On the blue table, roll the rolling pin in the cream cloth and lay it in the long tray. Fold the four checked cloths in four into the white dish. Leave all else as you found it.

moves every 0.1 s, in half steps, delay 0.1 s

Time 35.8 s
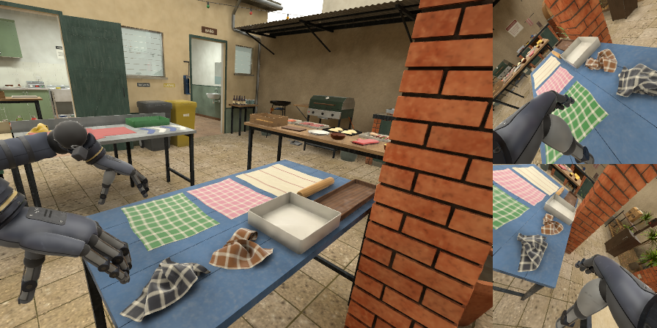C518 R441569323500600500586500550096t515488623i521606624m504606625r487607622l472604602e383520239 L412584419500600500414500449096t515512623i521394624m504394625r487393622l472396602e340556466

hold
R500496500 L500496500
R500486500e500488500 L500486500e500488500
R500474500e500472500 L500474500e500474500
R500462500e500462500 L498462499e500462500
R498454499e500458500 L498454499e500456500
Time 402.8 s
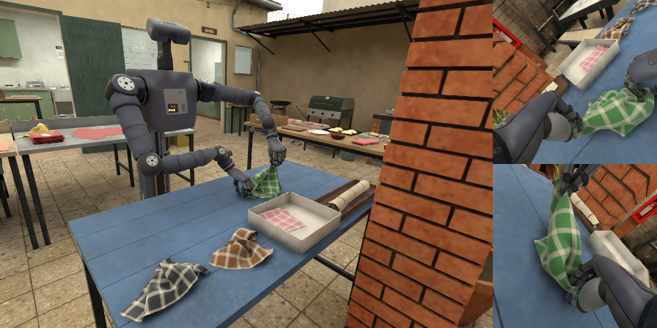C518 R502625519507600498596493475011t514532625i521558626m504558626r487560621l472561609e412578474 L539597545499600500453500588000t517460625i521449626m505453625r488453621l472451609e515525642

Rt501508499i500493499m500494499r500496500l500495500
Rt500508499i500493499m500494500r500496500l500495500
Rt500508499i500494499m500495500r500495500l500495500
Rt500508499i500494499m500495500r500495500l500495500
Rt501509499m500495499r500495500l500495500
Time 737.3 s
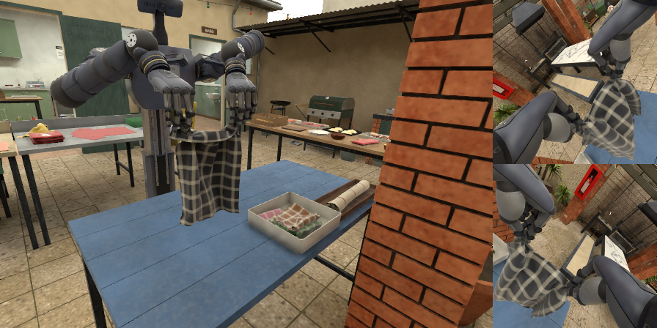C518 R464524399511599491577486438000t516540625i521550626m509552627r487547622l472549609e370511442 L493523422503599486475514596000t513457623i521451625m503452626r488453622l472451610e506461528

R501470503e500472500 L501470503e500472500
R500458500e500460500 L500458500e500460500
R498456499e500458500 L498454499e500458500
R500458500e500458500 L498456499e500458500
R499468502e499464502 L499468502e500464500
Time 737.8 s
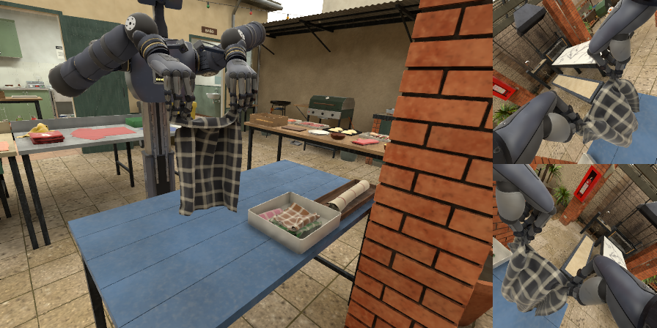C518 R464514398511599491577486438000t516540625i521550626m509552627r487547622l472549609e371501442 L493512422503599486475514596000t513457623i521451625m503452626r488453622l472451610e506451528

R499484502 L501486503e500480500
R500498500
hold
hold
hold
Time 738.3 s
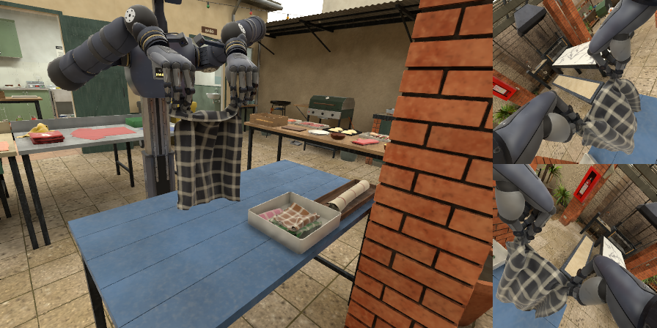C518 R464512398511599491577486438000t516540625i521550626m509552627r487547622l472549609e370499442 L493511422503599486475514596000t513457623i521451625m503452626r488453622l472451610e506449528

hold
R499500508500502500500 L500502504500502500500
R496506514500506500500 L500506504500506500500
R493516521500510500500 L501516509500510500500
R491522531500516500500 L501524513500514500500
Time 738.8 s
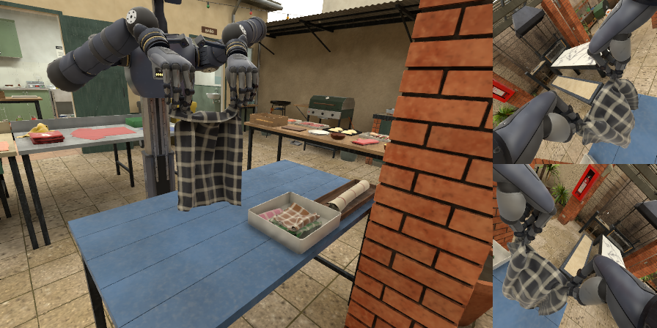C518 R463515402510599491573486434000t516540625i521550626m509552627r487547622l472549609e369500443 L493513423502599486481514597000t513457623i521451625m503452626r488453622l472451610e508450529

R488530545500522500500 L502532520500520500500
R485536557500526500500 L502536525500526500500
R483538560500528500500 L502540527500528500500
R484538558500528500500 L502540527499528502500
R484540558502528501500 L502542525499528502500e526534522
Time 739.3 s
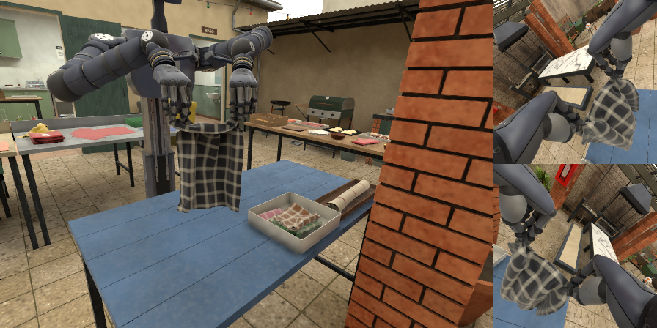C518 R459525417508599488554486417000t516540625i521550626m509552627r487547622l472549609e366509446 L494524430498599486505514599000t513457623i521451625m503452626r488453622l472451610e515458535

R484540558502528501500 L503542523500528500500
R484538558500528500500 L501542524500530500500
R483538556500526500500 L501540524500528500500
R486532548501522503500e512520514 L501534522500524500500
R491524537501518503500e513512510 L501526518500520500500
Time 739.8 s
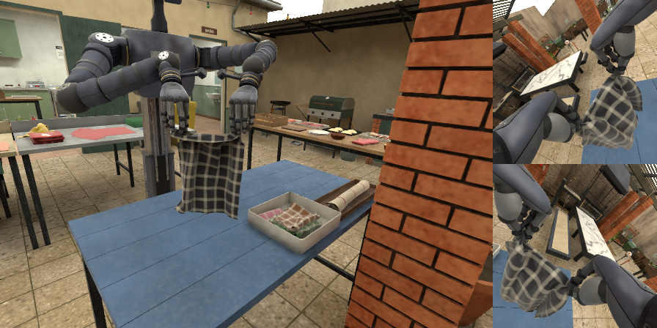C518 R455534432504599487533486407000t516540625i521550626m509552627r487547622l472549609e368517450 L494535436495599487530514594000t513457623i521451625m503451626r488453622l472451610e521470540

R494516524500512500500 L502518512500514500500
R496510516500508500500 L500510504500508500500
L497504501
R497502501
hold
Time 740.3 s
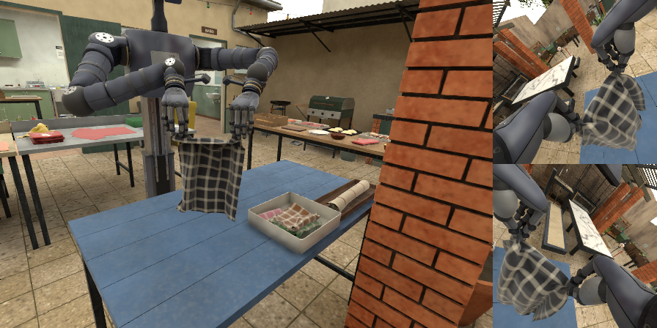C518 R454537435504599486528486405000t515540625i521550626m509552627r487547622l472549609e370519452 L494537437494599487534514593000t513457623i521451625m503451626r488453622l472451610e522474541

hold
hold
hold
hold
hold
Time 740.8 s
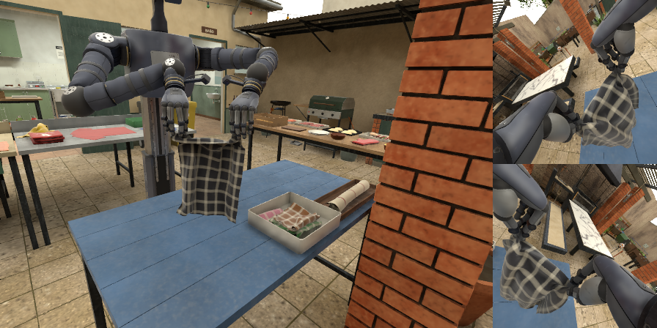C518 R454537435504599486528486405000t515540625i521550626m509552627r487547622l472549609e370519452 L494537437494599487534514593000t513457623i521451625m503451626r488453622l472451610e522474541

hold
hold
hold
hold
hold
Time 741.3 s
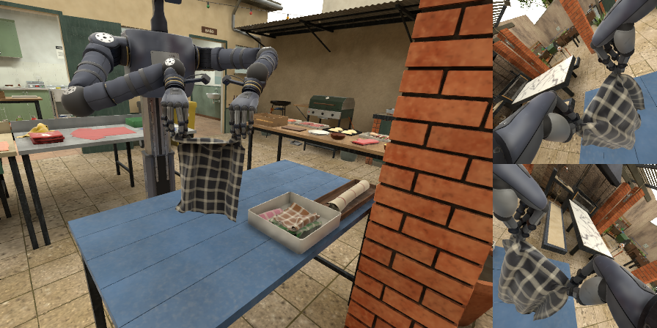C518 R454537434504599486528486405000t515540625i521550626m509552627r487547622l472549609e370519452 L494537437494599487534514593000t513457623i521451625m503451626r488453622l472451610e522474541

hold
hold
hold
hold
hold
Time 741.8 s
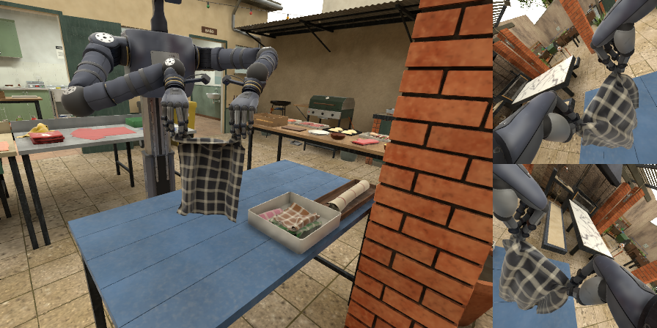C518 R454537434504599486528486405000t515540625i521550626m509552627r487547622l472549609e370519452 L494537437494599487534514593000t513457623i521451625m503451626r488453622l472451610e522474541

hold
hold
hold
hold
hold
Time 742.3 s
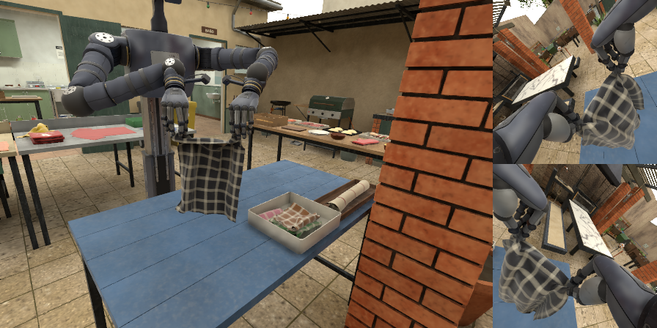C518 R454537434504599486528486405000t515540625i521550626m509552627r487547622l472549609e370519452 L494537437494599487534514593000t513457623i521451625m503451626r488453622l472451610e522474541

hold
hold
hold
hold
hold
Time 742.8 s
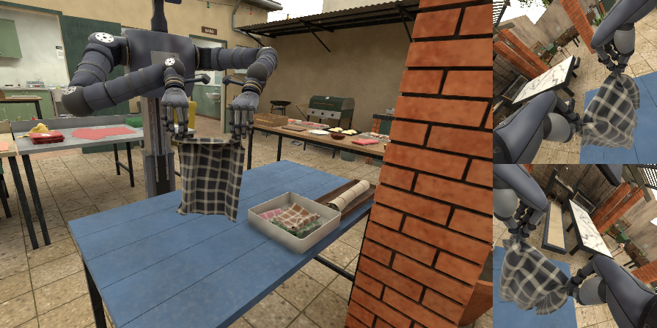C518 R454537434504599486528486405000t515540625i521550626m509552627r487547622l472549609e370519452 L494537437494599487534514593000t513457623i521451625m503451626r488453622l472451610e522474541

hold
hold
hold
hold
hold
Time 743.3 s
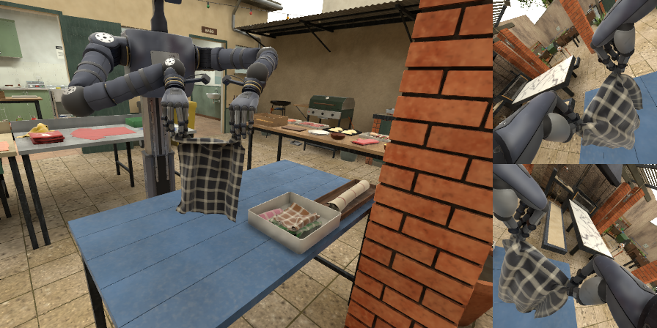C518 R454537434504599486528486405000t515540625i521550626m509552627r487547622l472549609e370519452 L494537437494599487534514593000t513457623i521451625m503451626r488453622l472451610e522474541

hold
hold
hold
hold
hold
hold
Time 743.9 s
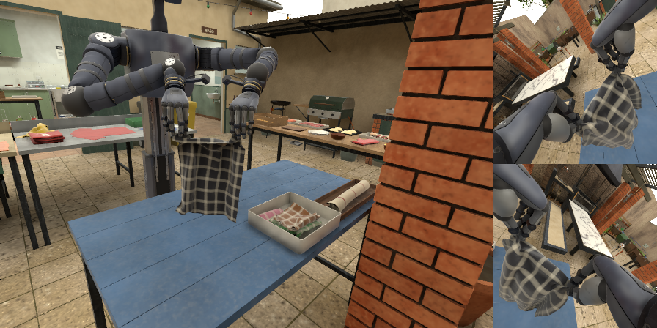C518 R454537434504599486528486405000t515540625i521550626m509552627r487547622l472549609e370519452 L494537437494599487534514593000t513457623i521452625m503451626r488453622l472451610e522474541

hold
hold
hold
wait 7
R496504494 L498504495
R492508488 L494508489
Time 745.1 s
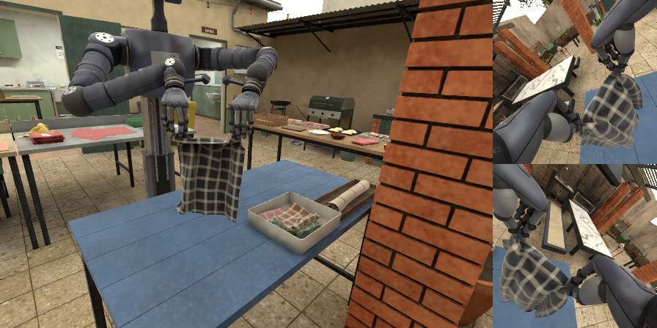C518 R454537434504599486528486405000t515540625i521550626m509552627r487547622l472549609e369519452 L494537437494599487534514593000t513457623i521452625m503451626r488453622l472451610e522474540

R484516480 L488516482
R480524476 L486524477
R480534476 L485532479
R485538485 L488536486
R490538509 L492538509
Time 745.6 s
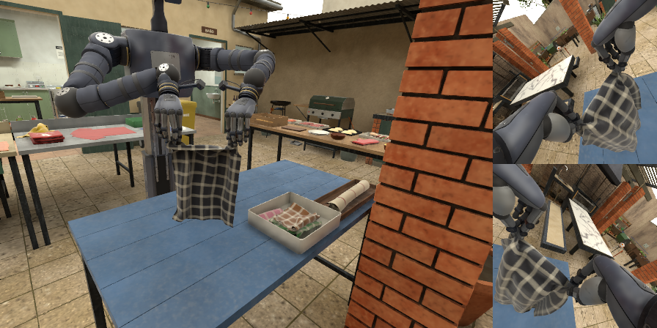C518 R449543429504599487528486405000t515540625i521550626m509552627r487547622l472549609e362521452 L491543432494599487534514593000t513457623i521452625m503451626r488453622l472451610e518479535

R496534535502500501500 L496536535500498500500e513496516
R498532556 L498534556
R497530564e498520514 L497530564500500500500
R495532563 L495532563
R496532557503500499500 L495532559503500499500
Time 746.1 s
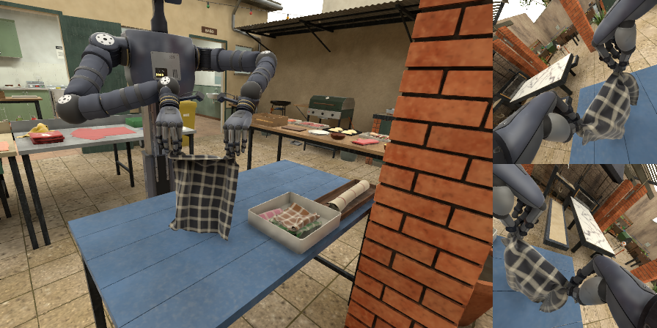C518 R448553441503599487528487405000t515540625i521550626m509552627r487547622l472549609e361527457 L490553444495599487534514593000t513457623i521451625m503451626r488453622l472451610e523478543

R494534554 L494534554
R494534554 L495532552502502501500
R495532552502500501500 L495532552504502502500
R497532553 L496534555
R497532553502500501500 L494534554
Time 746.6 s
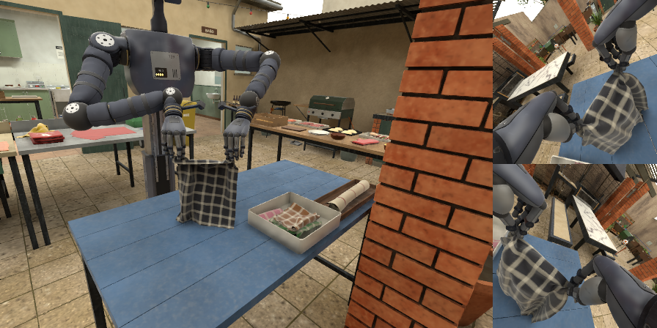C518 R447562456504599489528489405000t515540625i521550626m509552627r487547622l472549609e362534463 L489562458494599490534512593000t513457623i521451625m503451626r488453622l472451610e527479551

R495534552e505518519 L495534552502500501500
R496536550502500501500 L494534550
R497536549 L495536548
R495538548502500501500 L497538549
R495538548 L497538549503500499500
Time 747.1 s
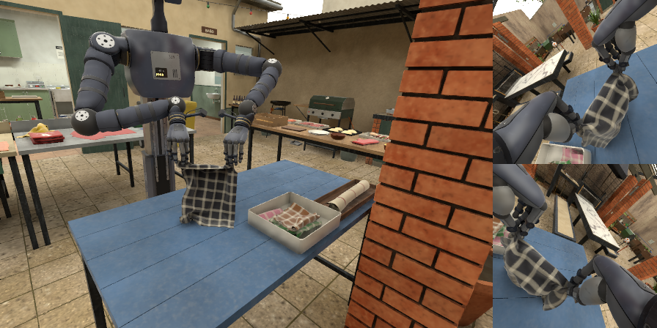C518 R446572470503599490529490405000t515540625i521550626m509552627r487547622l472549609e363540470 L488572473494599490534511593000t513457623i521451625m503451626r488453622l472451610e530487562

R497540549503500499500 L497540549
R498540547 L495540548
R496540546e503516523 L496540546502500501500
R496540546502500501500 L496540546
R497540544 L496542546
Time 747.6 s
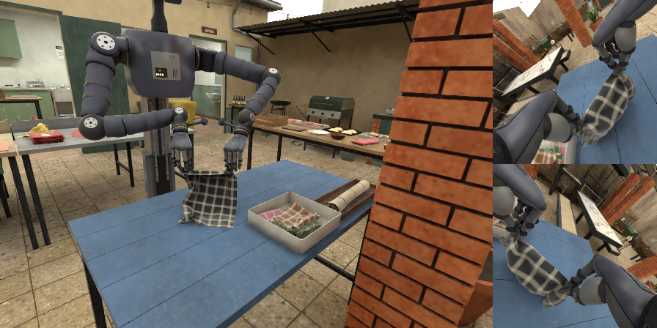C518 R445583483504600492529491405000t515540625i521550626m509552627r487547622l472549609e363545477 L487583486494600492534509594000t513457623i521451625m503451626r488453622l472451610e531496573

R496542546 L496542546
R496542546 L496542546
R497542544502500501500 L497542544502500501500
R497542544 L497542544
R497542544e504512528 L497542544
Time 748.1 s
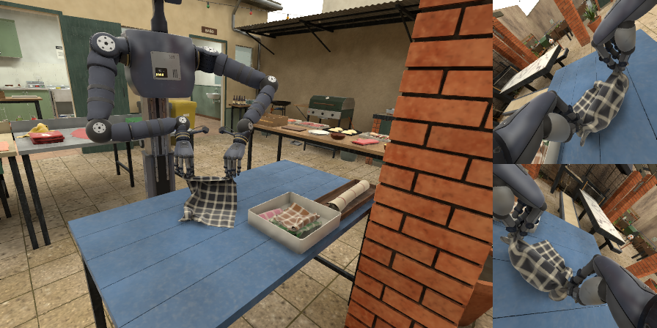C518 R444595496503600493529492405000t515540625i521550626m509552627r487547622l472549609e364550486 L486595499494600493533509594000t513457623i521451625m503451626r488453622l472451610e529504583

R497542544501500498500e506510526 L497544544503502499500
R497542544 L497544544
R496542546 L497542544500500500500
R496542546 L496542546
R497542544 L496542546
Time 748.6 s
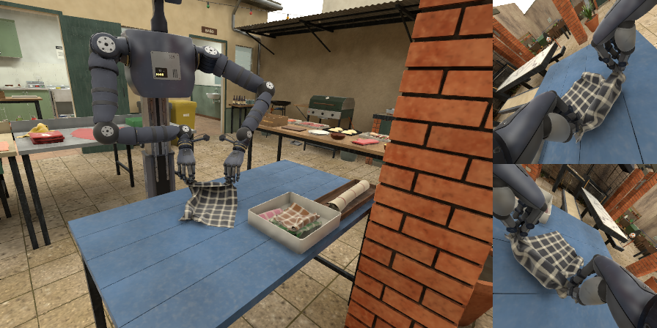C518 R443607508503600493529492405000t515540625i521550626m509552627r487547622l472549609e366554495 L485607511494600494534508594000t513457623i521451625m503451626r488453622l472451610e526511592

R497544544 L497542544
R497542544502500501500e512508533 L497544544
R497540542e513506531 L497542542
R497534538e509506530 L497534538
R496528529e507504525 L498526530
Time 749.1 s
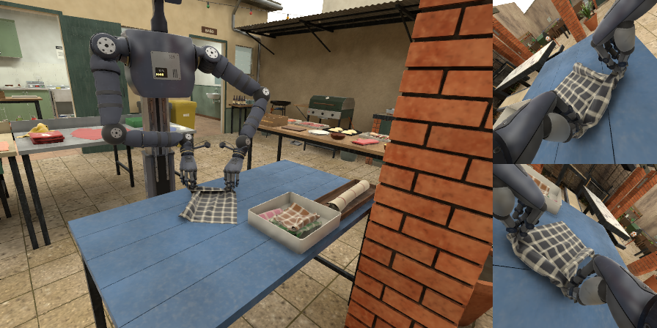C518 R443618520503600494529493404000t515540625i521550626m509552627r487547622l472549609e368556504 L484618523494600494534508594000t513457623i521451625m503451626r488453622l472451610e521518601

R499518519 L499518519
R497510512 L498512510
hold
R500502500
L499500502
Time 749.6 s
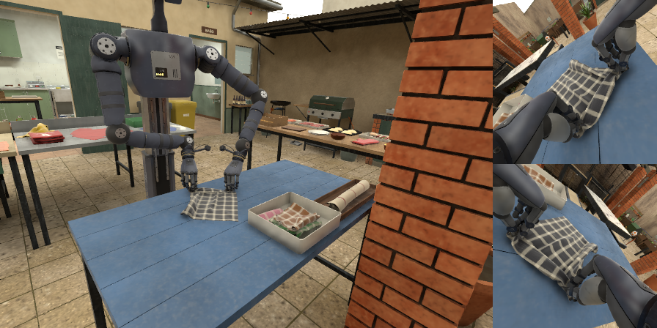C518 R442622524503600494529493405000t515540625i521550626m509552627r487547622l472549609e369556507 L484622527494600494534508594000t513457623i521451625m503451626r488453622l472451610e519519603

L499500502
hold
Ri497476488
Rt504535482i498483492m496490494r500504500l499503501 Lt506471485i498516493m502508495r499496501l499496500
Rt501509494i500501498m496504498r499516501l498514502 Lt504495496i500497499m501491499r499485502l498486501
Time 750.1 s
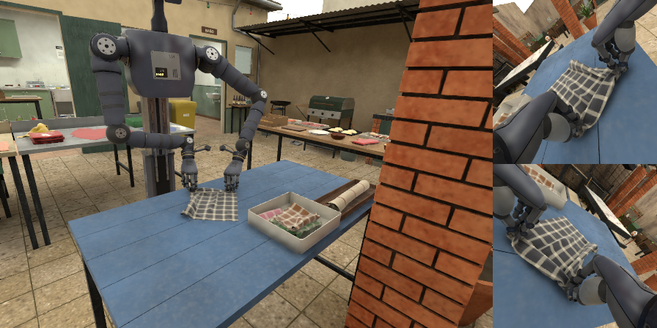C518 R442622524503600494529493404000t515540625i521551626m508552627r487548622l472550609e369556507 L484622527494600494534508594000t513457623i521451625m504451626r487452622l472450610e519519603

Rt500484499i500521500m497517499r499525501l499522501 Lt502519501i502477501m500478500r499475501l499475500
Rt501476500i500524499m499520500r500523500l501521499 Lt503526501i500473500m500476499r500475500
Rt500474501i499522499m499515499r501513499 Lt503527502i499477499r501486499
Rt500488501i500509500m499510500r501506499l502509499 Lt500512500i499490499r501494498l502493499
Rt500497500 Li500498500
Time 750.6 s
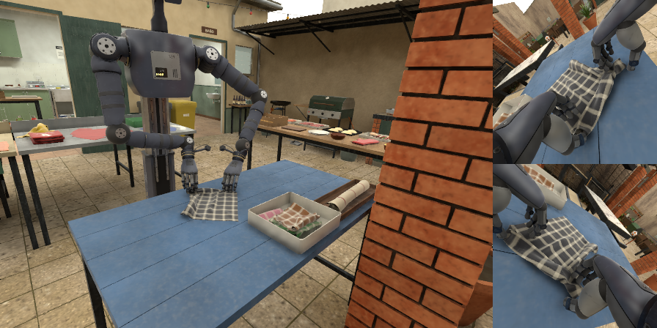C518 R442622524503600494529493404043t515516624i521577625m504573625r487575622l472576610e369556507 L484622527494600494534508594045t515483624i521423625m504424625r487424622l472424609e519519603

Rt500501500
Ri500499500r500501500 Ll500499500
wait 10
R500492500 L500492500
R500482500 L500484500
R500470500 L500470500
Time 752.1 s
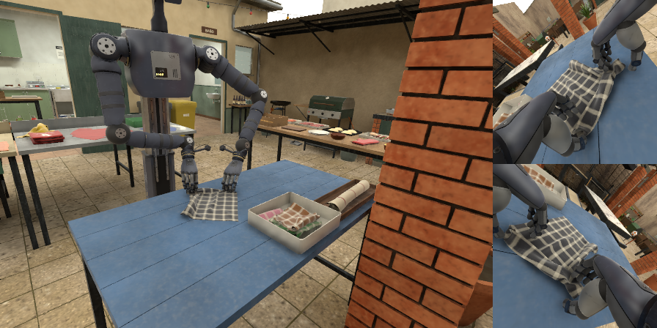C518 R442620524503600494529493404044t515517624i521576625m504576625r487577622l473579610e369556507 L484620527494600494534508594045t515483624i521424625m504424625r487423621l473421609e520518603

R498460499 L499458497
R498454499 L499452497500496500500
R500456496500502500500e503498488 L500454494500492500500
R501462483500506500500e505496483 L508462482501486498500
R501470466499506502500 L512470466502480496500
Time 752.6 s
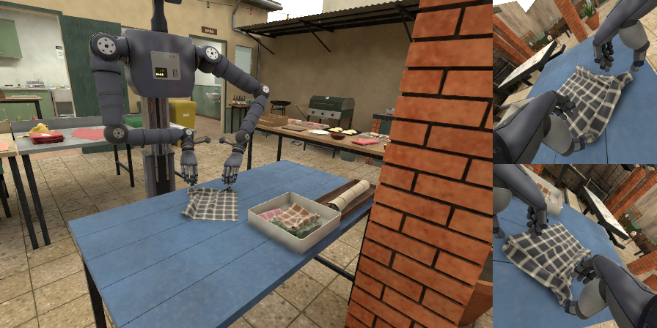C518 R442610523503600494528493404044t515517624i521576625m504576625r487577622l473579610e368556503 L484610526495600494530508595045t515483624i521424625m504424625r487423621l473421609e522513607

R504478445501508503500 L517478449502478496500
R505482432502508501500 L524482434502478496500e501516468
R503488432500506500500 L524488434501480498500
R503492441500504500500 L522494442501486498500
R502498460 L516496461501490498500
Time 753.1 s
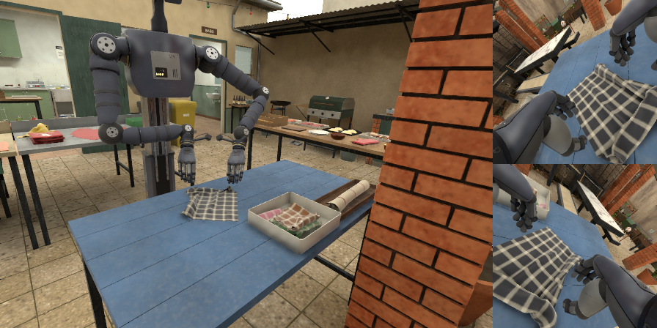C518 R443605508502600494521494403044t515517624i521576625m504576625r487577622l473579610e366553495 L490605511498600495511506599045t515483624i521424625m504424625r487423621l473421609e521517600

R501498477499502502500 L510498476
hold
R501500498 L501500498
L500500500500498500500
L500500500
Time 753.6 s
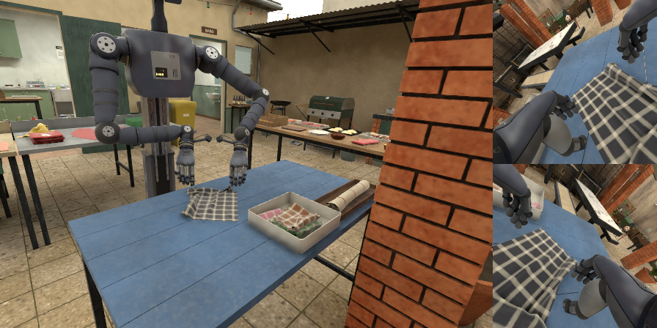C518 R443604503501600494520494402044t515517624i521576625m504576625r487577622l473579610e366553494 L492604506499600495508505600045t515483624i521424625m504424625r487423621l473421609e521518597

hold
Rt500504500i500496500m500495500r500495500l500497500 Ll500499500
R497502501t500511500i500489500m500488500r500489500l500490500 L500502500
R497506503t500510498i500495499m500497499r500494500l500493500 L498506499
R497512507502498501500t500501500i500498500m500497500r500497500l500500499 L497512497
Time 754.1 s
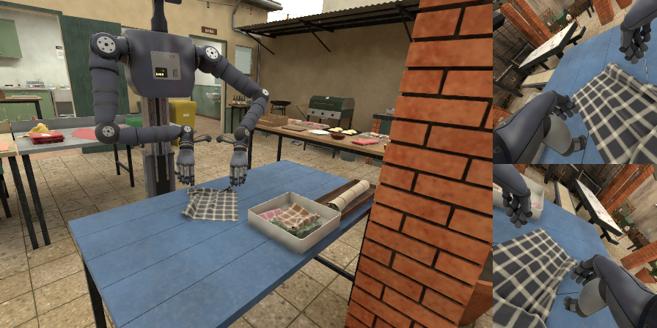C518 R443605503501600494520494402027t515526624i521568625m504568625r487568622l473571610e365553494 L492605506499600495507505600045t515483624i521424625m504424625r487423621l473421609e521519597

R496518509t500502500i500497500m500496500r500497500l500496500 L498518495501500498500
R495524511502496501500t500501501m500495500e500502500 L496524494501498498500
R495528511501496503500t500503500e502500501 L496528494
R498532510501496503500t501509498i500495499m500497499e502502505 L496530494502498501500
R500532511501494503500t502521494i499489497m501494498 L498532495503498499500
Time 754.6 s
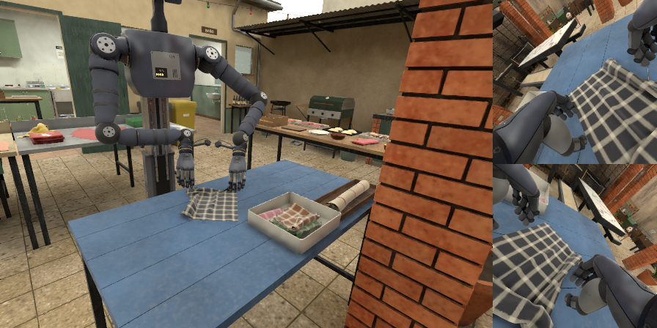C518 R442613506499600496524496403015t516532623i521563625m504563625r487565622l473567610e366554495 L491613504500600496505504600045t515483624i521424625m504424625r487423621l473421609e518523595

R499532508501494503500t500502500i500499500m500499500 L497532497503498499500
R501532507503496503500t499492502i500504501m500503501 L499530497
R504532506 L499532497500498500500
R505530504 L500532500
R506526502 L500528500
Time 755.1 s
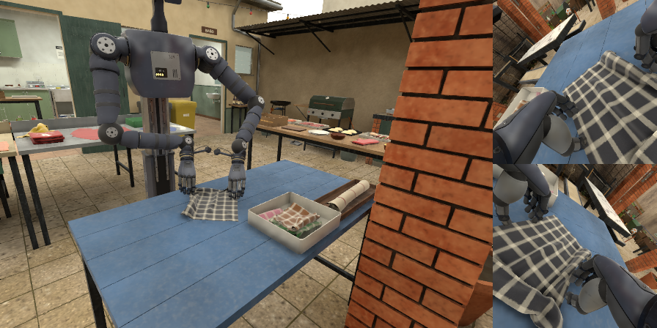C518 R443621508497600497527498404020t515529624i521564625m504565625r487565622l473567610e367554498 L491621504500600497504503600045t515483624i521424625m504424625r487423621l473421609e514529592

R504522502 L500522500
R502514501 L499514502
R502508501 L498506499
L498502499
hold
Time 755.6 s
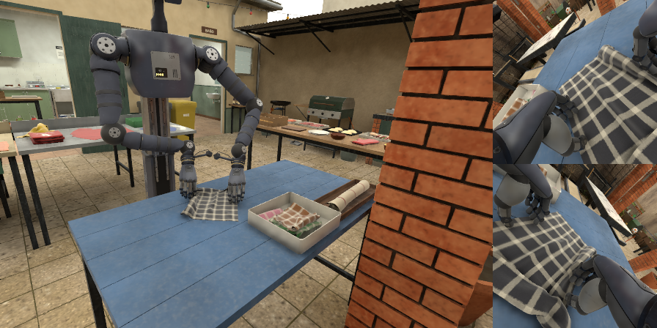C518 R443624508497600497527498404021t515529624i521564625m504565625r487565622l473567610e368555499 L490624504500600497504503600045t515483624i521424625m504424625r487423621l473421609e513531591

L502500501
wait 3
R500502500 L500502500
R500506500 L500504500
R500508500 L498506499
R500508500
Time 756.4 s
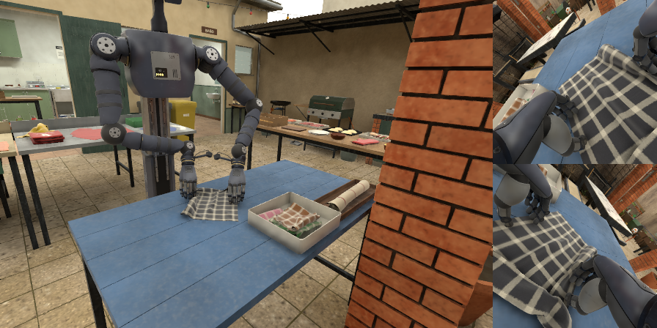C518 R443625508497600497527498404021t515529624i521564625m504565625r487565622l473567610e368555500 L491625504500600497504503600045t515484624i521424625m504424625r487423621l473421609e512531591

R500508500 L500504500
Lt501499501
R498506499 L500502500
Rt501499501
hold
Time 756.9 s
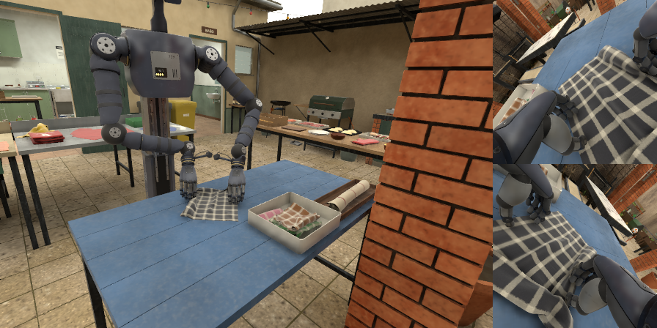C518 R444626508498600497527498404020t514530624i521564625m504565625r487565622l473567610e368555500 L490625504501600497504503600045t514483625i521424625m504424625r487423621l473421609e512531591

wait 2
R499504497 Lt502499500
Rt502498501
hold
Rt502498501 L500504500
R498506499 Lt501494500i500505500m500505500r500504500l500505500
R496506498t502497501
R492506499 Li500505500m500505500r500504500l500505500
R490506498 Lt500495500i500505500m500505500r500504500l500505500
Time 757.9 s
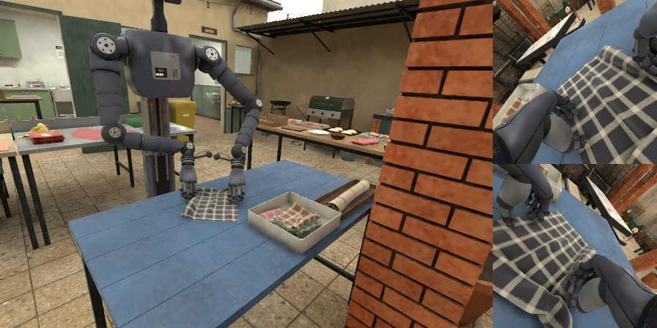C518 R443625508498600497527498404020t516530625i521564625m504565625r487565622l473567610e368555500 L491625504501600497504503600037t515480625i521428625m504428625r487427621l473425609e512531591

R486506498 Lt500495500i500505500m500505500r500504500l500505500
R484506497t498496500 Lt500494500i500505500m500505500r500504500l500505500
R483506499t497496500 Lt500494500i500505500m500505500r500504500l500505500
R481506499t496496500 Lt501493499i500505500m500505500r500504500l500505500
R482506497 Lt501493499i500505500m500505500r500504500l500505500
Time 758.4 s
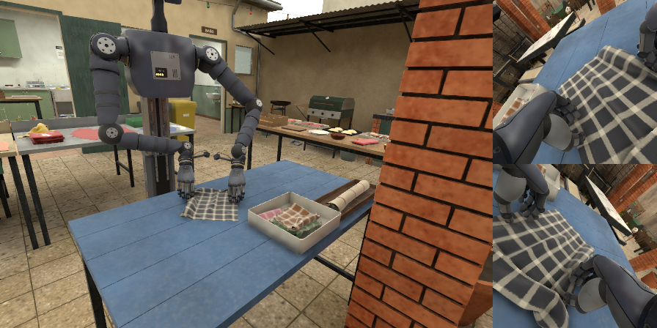C518 R440625508498600497527498404021t517529624i521564625m504565625r487565622l473567610e364555499 L490625504501600497504503600025t514475625i521436625m504436625r487433621l473433609e512531591

R482506497 Lt501494500i500505500m500505500r500504500l500505500
R481506499t497498500 L500502500t500495500i500505500m500505500r500504500l500505500
R481506499 Lt500494500i500505500m500505500r500504500l500505500
R481506499 Lt500493500i500506500m500505500r500504500l500505500
R483506499t499503500i500499500m500499500r500495500l500495500 L500506500t500494500i500506500m500505500r500504500l500505500
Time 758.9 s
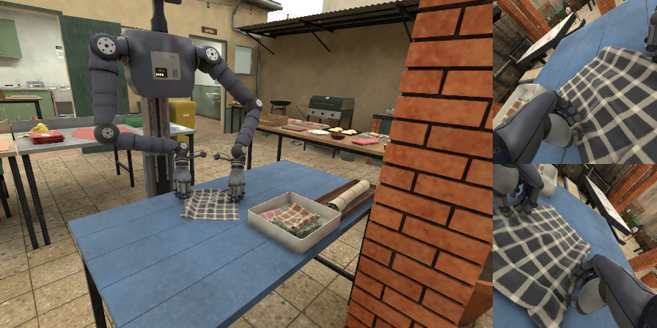C518 R436625508498600497527498404021t515528624i521564625m504565625r487565622l473567610e361555498 L491625504500600497504503600010t515468625i521443626m504443625r487440621l473441609e512531591

R486506498t500507498i500497499m500498499 Lt500494500i500506500m500505500r500504500l500505500
R488506497t501511498i500495499m500497499 L500504500t500493499i500506499m500505500r500504500l500505500
R491506496t500507498r500498500l500498500 Lt501492499i500506498m500506499r500504500l500505500
Rt500503500i500499500 Lt501491499m500506499r500504500l500505500
R498504499t499499500r500498500l500498500 Lt502487496i499507498m500504498r500508500
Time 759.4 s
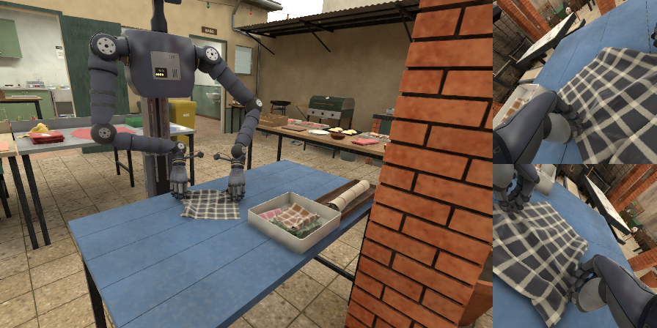C518 R433626507498600497527498404008t516538622i521560624m504562624r487560622l472562610e359555498 L490625504500600497504503600000t514464626i522451625m504449626r487446621l472449609e512531591

Rt499497501 Lt504471487i498513494m501508495
R497506501t499496502i500502501m500500501r500498500 Lt506459478i497521490m501512493
Rt499495502 Lt506461477i496519490m501513493
Rl500499500 Lt507466480
Rr500499500 Li497519489m504513493
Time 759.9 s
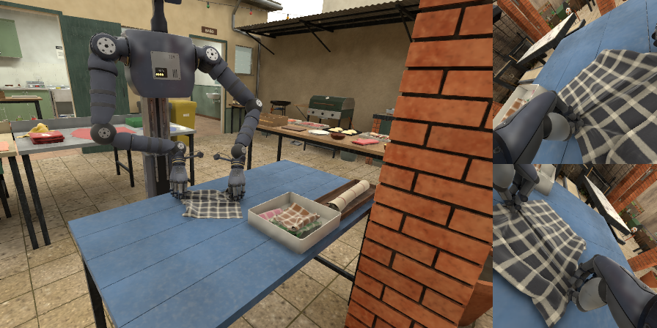C518 R433626508498600497527498404009t516537623i521561625m504562625r487558622l472560610e359555498 L490625504500600497504503600000t512452622i521455624m502449626r487453621l473451609e512531591

Rl500499500
L501500498t508468480
hold
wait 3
L500500500
hold
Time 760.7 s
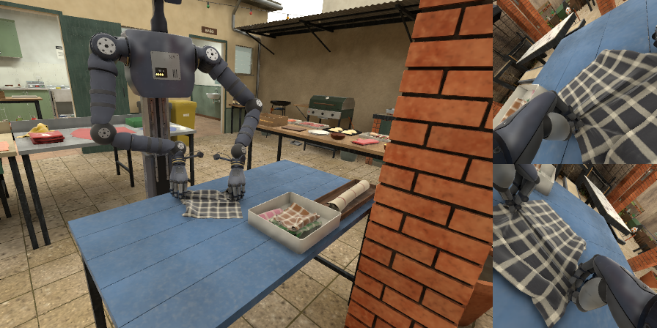C518 R433626507498600497527498404009t516537623i521561625m504562625r487557622l472559610e359555498 L490625504500600497504503600000t512452622i521456623m501450626r487453621l473451609e512531591

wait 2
R497504501 Lt508469482i497517491m504512494r500499500l500499500
R497500501t499491502i500505501m500504501r500505500l499505500 Lt506484491i499504497m503503497r499491502l498493501
R497494501t499485502i500511501m500510501r500513500l499512500 Lt504512501i501484502m501486500r499480502l497481502
R498488499t499483501i500513500m500513500r500517500l500516500 Lt503530503i502472502m501480500r500471501l499475500
R500484500t500488500i500510500l501513500 Lt504534504i501475502m501477500r500479499
R501484498r500508500l501508499 Lt501523502i499479500r501489498
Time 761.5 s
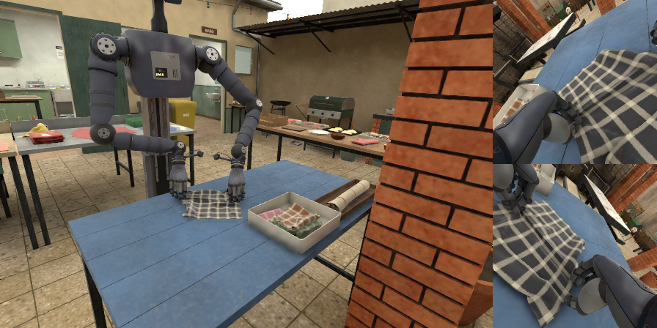C518 R433624508497600497527498404037t515521625i521573625m504573626r487572622l472573610e358555497 L490625504500600497504503600020t515470624i522436626m503433626r487428623l471429611e512531591

R508488492501502498500m500502500 Lt500508500i498487499l502493499
R514494487501506498500 Li498490499
R519496482500506500500l500501500
R519498480500506500500
R514502487 L502502501i499500500
